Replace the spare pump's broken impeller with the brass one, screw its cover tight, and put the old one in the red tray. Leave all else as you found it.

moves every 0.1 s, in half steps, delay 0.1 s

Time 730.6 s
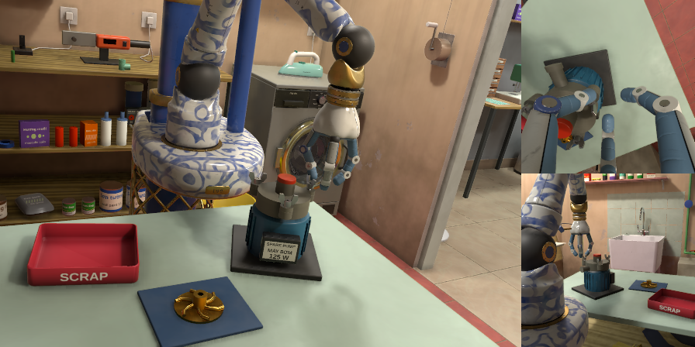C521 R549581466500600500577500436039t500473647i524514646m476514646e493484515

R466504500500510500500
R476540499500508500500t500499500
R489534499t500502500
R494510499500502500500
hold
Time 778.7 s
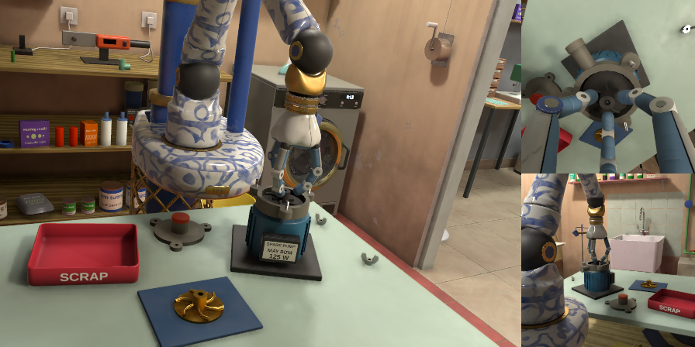C521 R531588458500600500552500414029t500477646i519511646m481511646e490483515

R500510500t500499501i502501501m498501501
Rm494504503
Ri508505503m492505503
Rt500496501m497502501
Rt500501501i499500501m502499501
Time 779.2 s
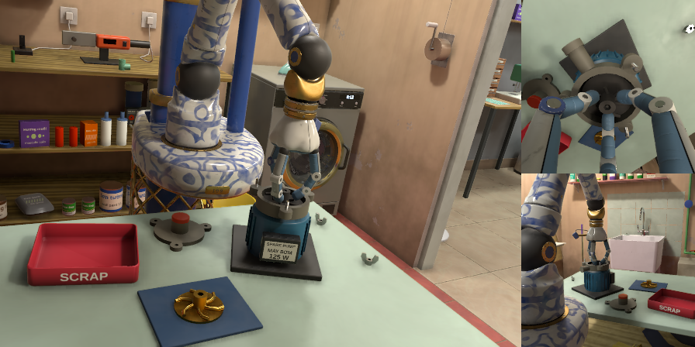C521 R531589458500600500552500414030t500477646i520511646m479512646e490483515

Rt500508500i493496500m508496500
Rt500511500i490495500m510494500
Rt500511495i486492493m514492493
Rt500520488i476486483m525486482
Rt500527482i469482473m532481471
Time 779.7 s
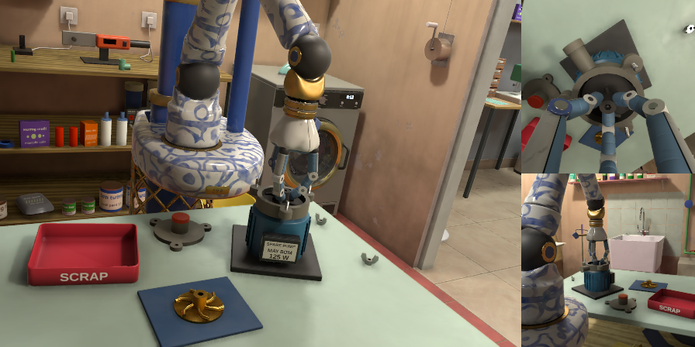C521 R531589458500600500552500414014t500485645i512507645m487508646e490484515

Ri470483476m531482474
Rt500525484i471483476
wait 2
R500496500
R500492500
R500490500
R500486500
R500482500
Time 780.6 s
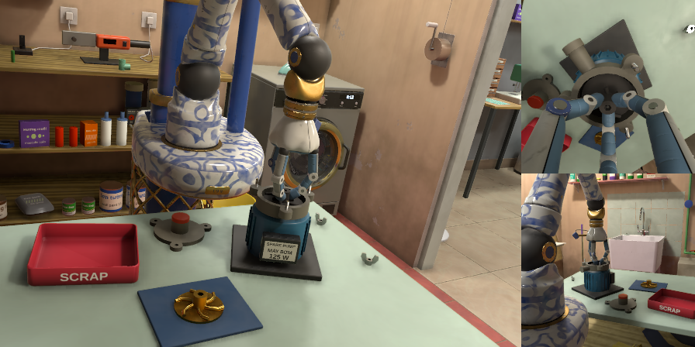C521 R531589458500600500552500414013t500485645i512507645m488508645e490483515

R500482500
R500484500
R500476500
R500474500
R500476500
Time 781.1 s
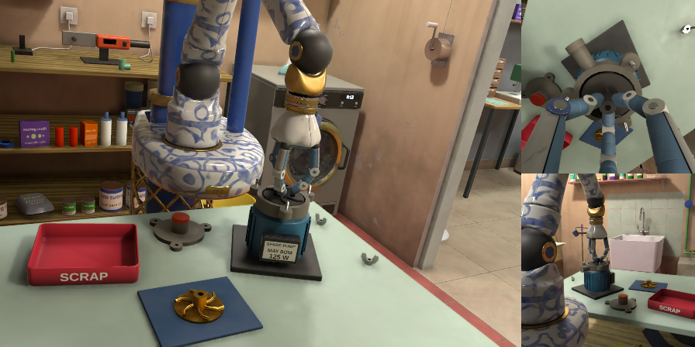C521 R531585458500600500552500414013t500485645i512507645m488507645e490482517

R498478501m530481474
R498470501
R498468501
R500480500
R500500500
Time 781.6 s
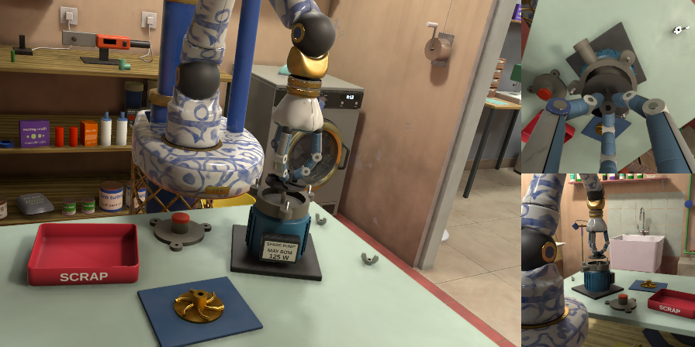C521 R531578458500600500552500414013t500485645i512507645m488507645e489481519

hold
hold
R476498493
R452498485
R427498477
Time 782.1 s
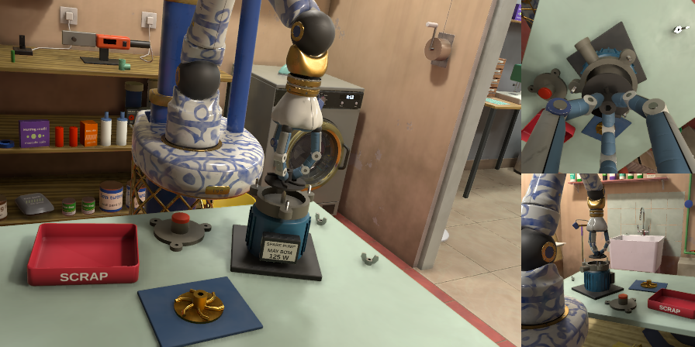C521 R527579457500600500552500415013t500485645i512507645m488507645e487481519

R413498470
R405498470
R402498469
R401498468m529480474
R402498466
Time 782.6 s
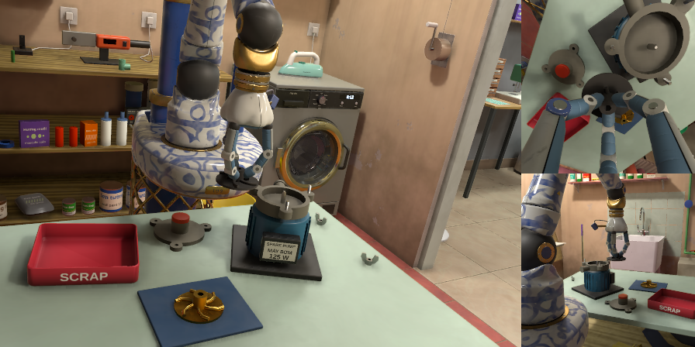C521 R503579449501600500552500415013t500485645i512507645m488507645e480480519

R402498466
R402498469
R402500469
R404504468501500502500
R404512468
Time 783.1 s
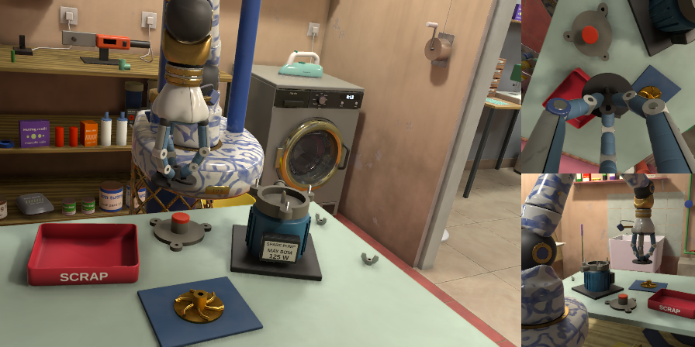C521 R475579440501600500552500415013t500485645i512507645m487507645e472483513

R406522468
R415538472
R424554474
R442572480
R460582486
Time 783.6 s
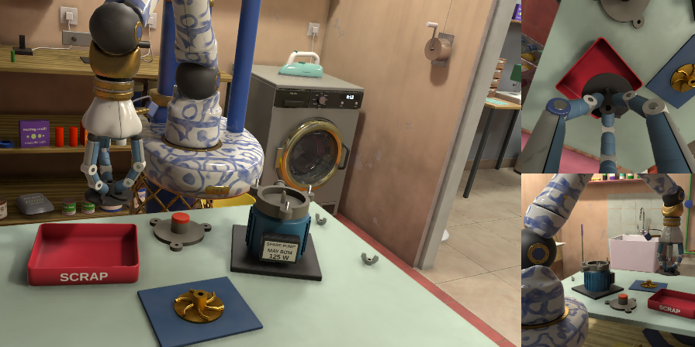C521 R452590432500600500552500415012t500485645i512507645m487507645e464490502

R478574492
R492558496
R500530500
hold
R501498502
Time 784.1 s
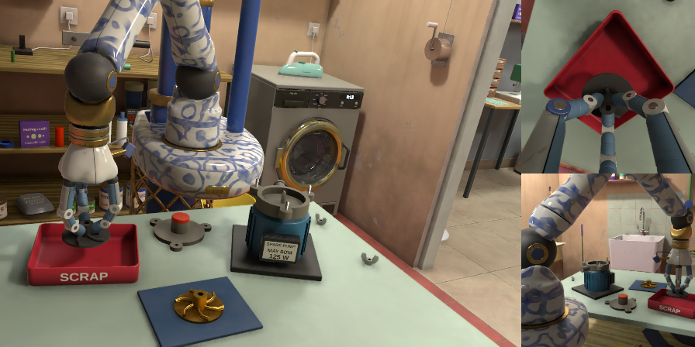C521 R447605430500600500552500414012t500485645i512507645m487507645e462496496

hold
R500500500
R501514502
R501530504
R501536502
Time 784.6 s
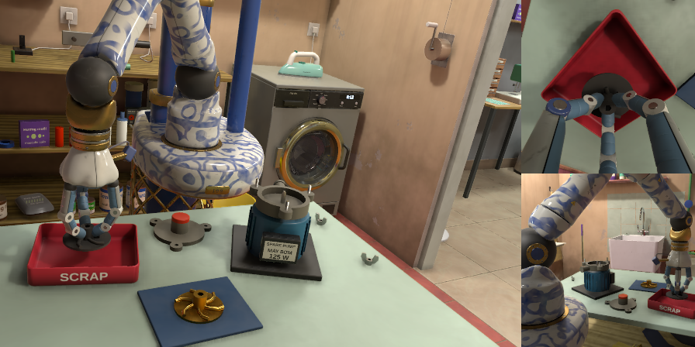C521 R448609431500600500552500414012t500485645i512507645m487507645e461497495

R500534500
R500526500
R501520502
R501514502
R500508500
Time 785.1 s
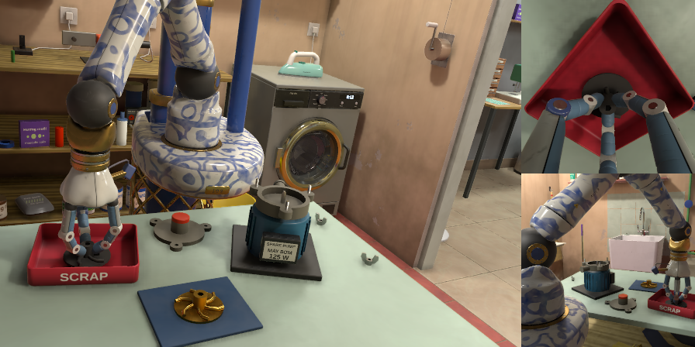C521 R448616431500600500552500414012t500485645i512507645m487507645e461500492

R500504500
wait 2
Rt500513493i484490490m516489489
R500498500t500500501i499500500m501500500
Rt500499500i501500500m499500500
R500496500t500499500i501501500m499501500
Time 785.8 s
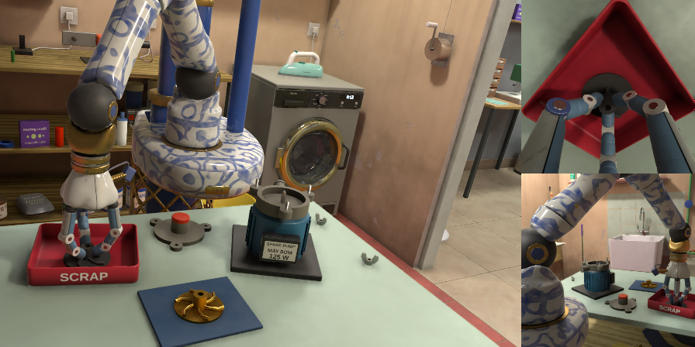C521 R448616431500600500552500414016t500484646i513508645m486508646e461500491

Rt500499499i501501499m499500499
Rt500498499i502501499m499501499
Rt500497499m498501499
Rt500498500m498501500
R500496500t500497501i504502501m496502501
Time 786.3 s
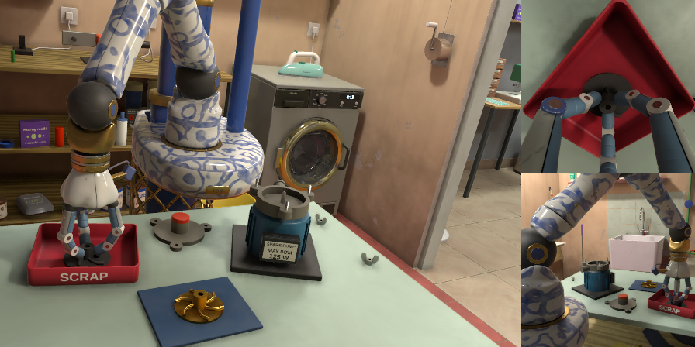C521 R448616431500600500552500414022t500480645i516509644m484509645e461500492

R500476500t500496501i505503501m496503501
R504454499t500496501i505503502m496502501
R524444491m497502501
R546446477
R569464464
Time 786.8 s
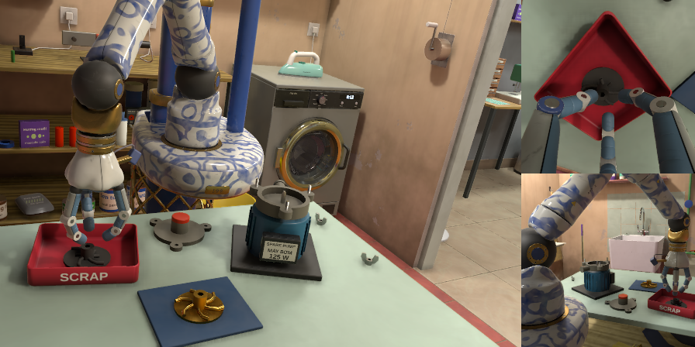C521 R453604428500600500552500414032t500476646i521512646m479512646e464496495

R587484457t500499500
R592496455
R592498455
R592500455
R592500455
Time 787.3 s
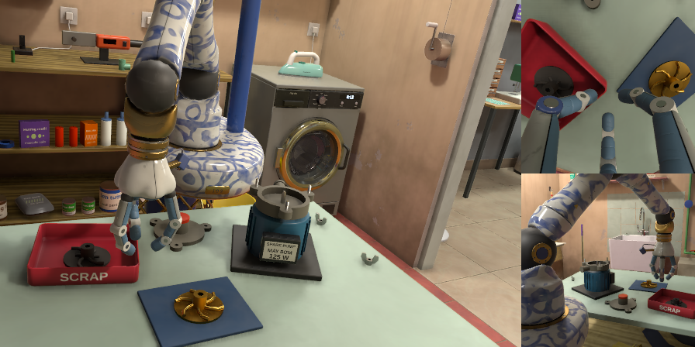C521 R478602416500600501552501414033t500475646i521512647m479512646e475502488

R588502456
R582504458
R570508466
R552510475
R525508487497500500500
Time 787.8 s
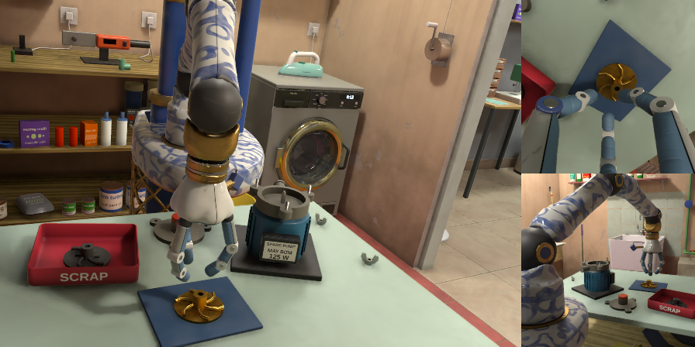C521 R498604406500600501552501415033t500475646i521512647m479512646e485513481

hold
R500498500
hold
R500504500500492500500t500501500m501500500
R501520502500458500500t500504499i494497498m506496498
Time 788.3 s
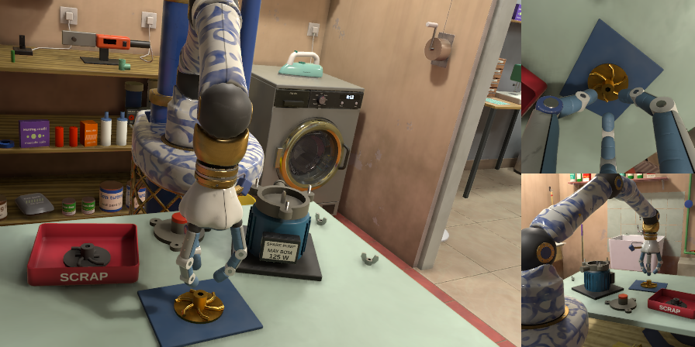C521 R499605405500600500554500416033t500475646i521512647m479512646e486513481

R501536502500428500500t500501500i499500500m501500500
R500540503500440500500i501500500
R501536502500468500500
R500528500500488500500
R499520498
